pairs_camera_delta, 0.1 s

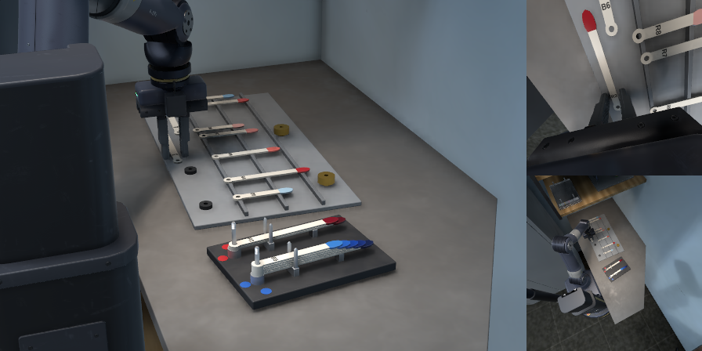R -150 -43 1484, 2 90 44, 96 -14 25, 21. Base. Camera 1402, -1 -90 -43

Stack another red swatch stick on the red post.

position x=+0 y=-1 z=+0 rotation rx=+0.1 ry=+0.0 rz=+0.0 grip=-21 | base forward=+0 left=+0 turn_left=+0.0
